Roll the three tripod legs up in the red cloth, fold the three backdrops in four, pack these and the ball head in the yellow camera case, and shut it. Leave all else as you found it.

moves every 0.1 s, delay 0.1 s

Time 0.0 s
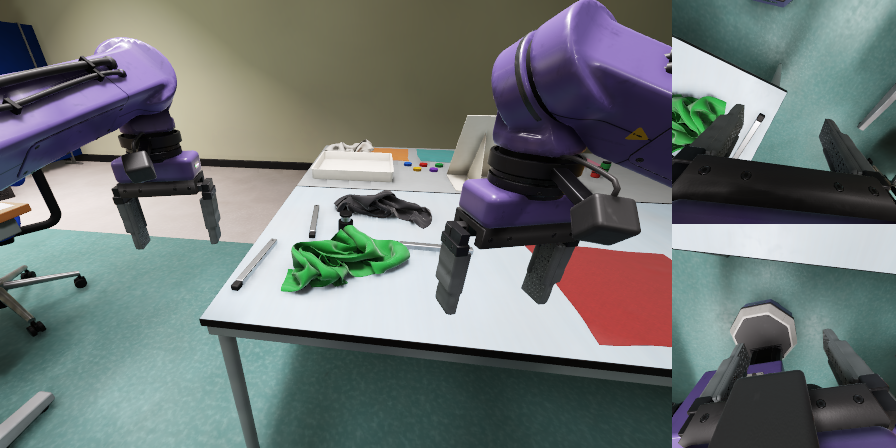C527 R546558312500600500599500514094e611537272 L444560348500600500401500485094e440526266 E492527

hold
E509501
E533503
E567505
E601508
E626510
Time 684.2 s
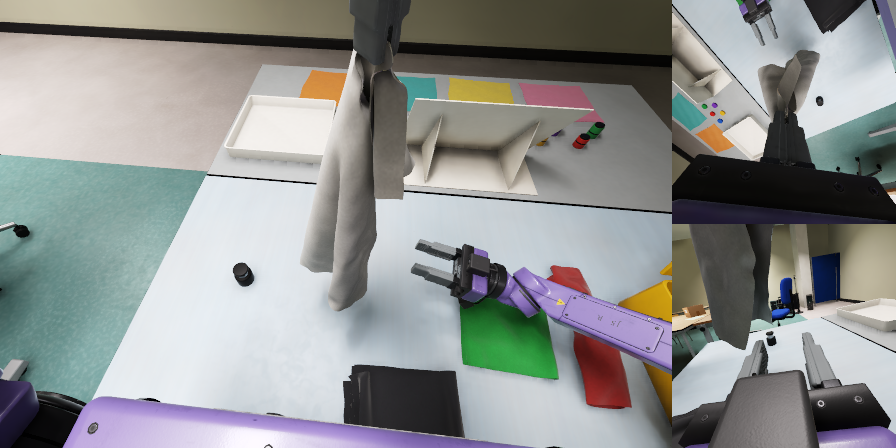C554 R543630322405489530531500595045e634590247 L512530313503598517420512441003e441505267 E506554

hold
hold
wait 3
L499500501500501501500
L500500502500503501500
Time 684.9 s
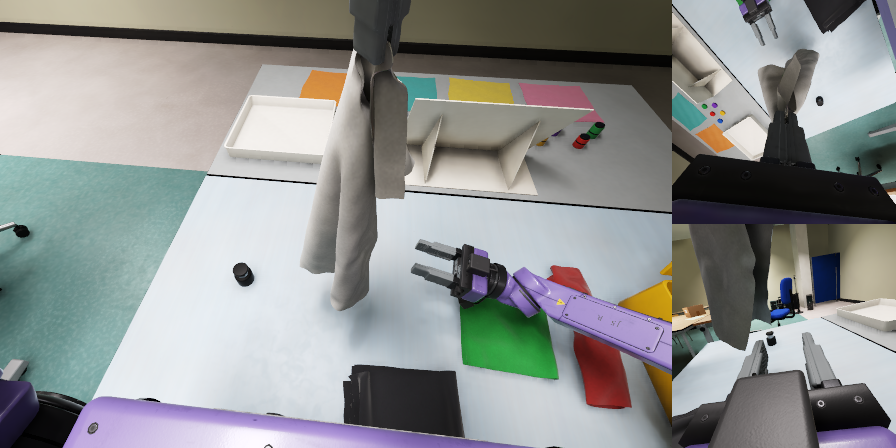C554 R543630322405489530531500595045e634590247 L512530313503598517420512441003e441505267 E506554

L500500503500504501500
R499500499500499500500 L500499504500506501500
L500499505500508501500
R498501499500498500500 L500499506500510502500
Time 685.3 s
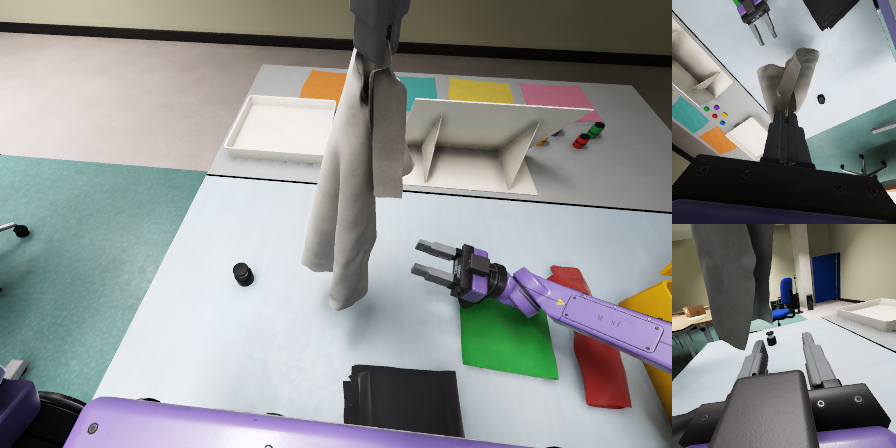C554 R543630322405489530530500595045e634590247 L512530314502598517418511445003e441506268 E506554

R499501499500498500497 L500500507500511502500
R499501499 L500500508501512502500
R499500499500498500500 L500500509501513502500e501506512
R498500499500498500500 L500499509501514503500e501506513
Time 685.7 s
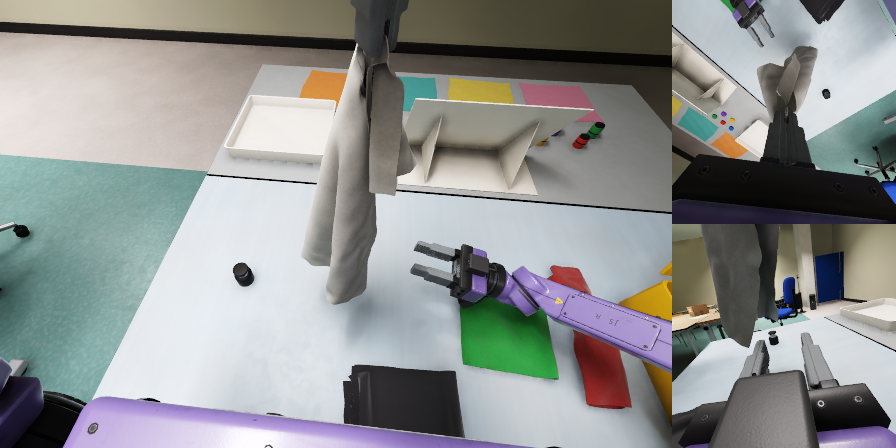C554 R543630322405489528528500596042e634590248 L512530316502599517412510454003e442507270 E506554

R498500499500498500500 L500499509500515503500
R499500499500498500500 L500499510500515503500
R499501499500498500500 L500500510500515503500
R499500499500498500500 L500500509501514502500
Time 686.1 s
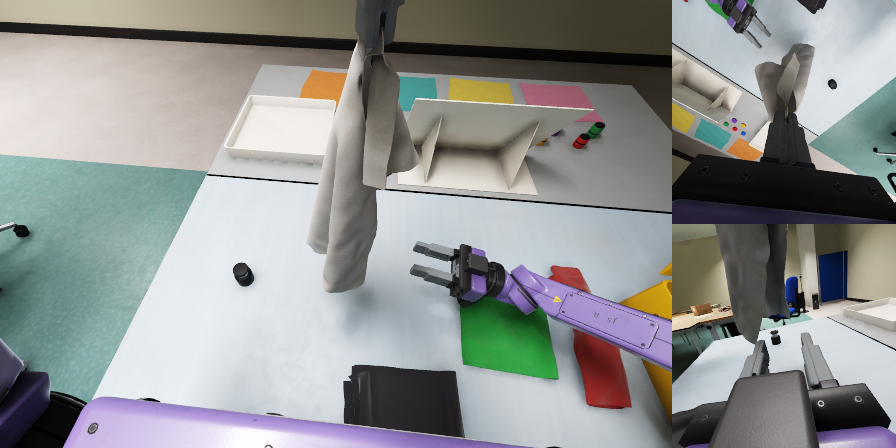C554 R542630322404489526526500597042e634590249 L512530319502599517405507471003e442508274 E506554

R498500499500498500500 L500500509501514502500
R498500498500498500500 L500499509501514502500
R498500498500498501500 L500499509500515503500
R499501499500497501500 L501499509500515503500
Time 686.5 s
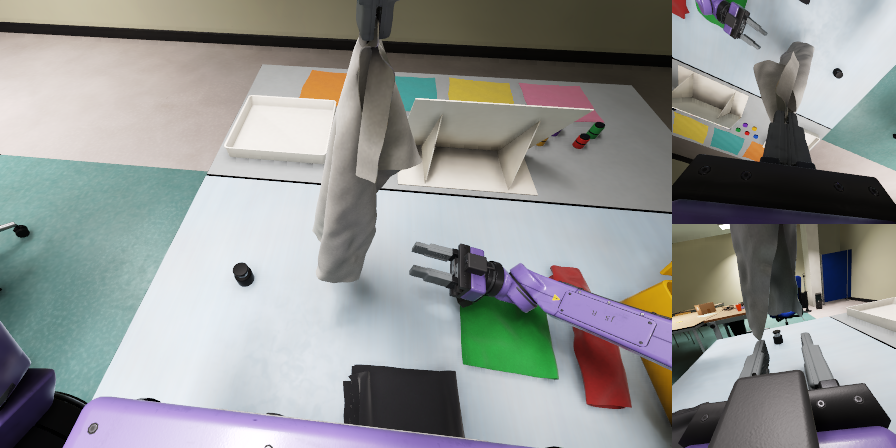C554 R542631321403489524524500597042e634591250 L512530322502598518401505487003e443510277 E506554

R499501499 L501499510500515503500
R499501499500498500500 L501500510500514503500e504507511
R498500498500498500500 L500500510501514503500e504508511
R498500499500498500500 L500499509501514503500
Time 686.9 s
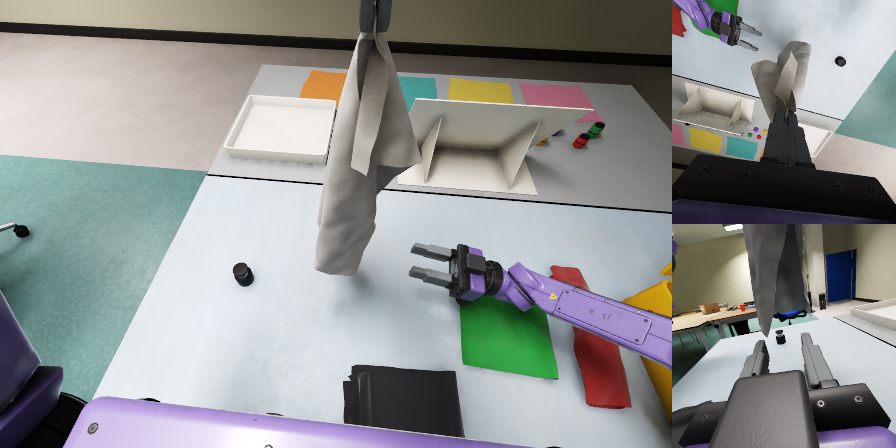C554 R541631321403488521521500598042e633591250 L512529326502599517400501503003e445512280 E506554

R498500499500498500497 L500499509501514503500
R499500499500498500500 L500499509500514502500
R499500498500498500500 L500500509500515502500
R499500498500498500500 L500499509500514502500
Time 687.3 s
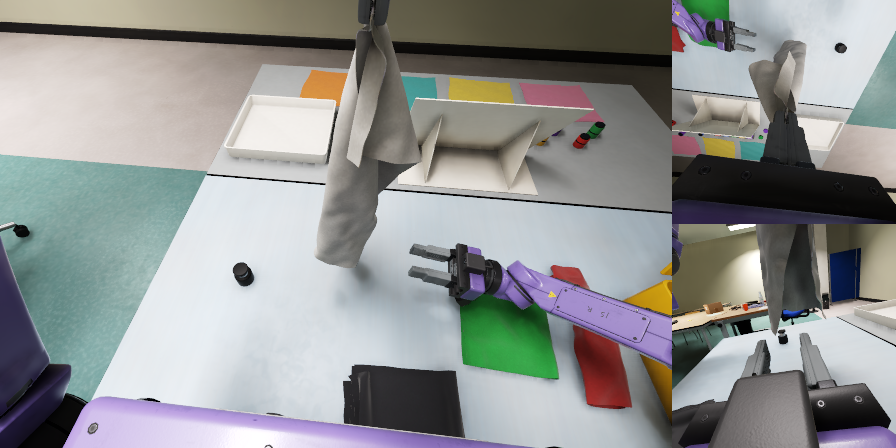C554 R541631321403488519519500598039e633591251 L512529329502598517402498519003e446514283 E506554

R498500499500498500500 L500500508501513503500
R498500499500498500500 L500499508501512503500
L501500506501510502500
R499501499500499500500 L501500505500508501500
